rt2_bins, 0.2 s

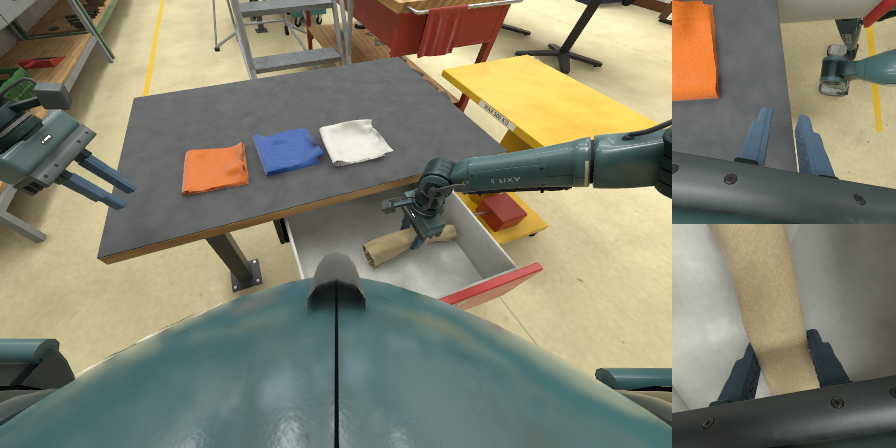R 453 -191 679, 2 1 -100, 95 32 2, 46. L 383 357 915, 0 -42 -91, -100 -1 0, 26. Base. Head 0 54. Camera 102 0 1224, 58 0 -81, 0 -100 0

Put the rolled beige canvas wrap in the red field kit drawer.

0 123 126 122 128 129 128 170 128 128 128 128 128 128 196 128 128 128 128 128
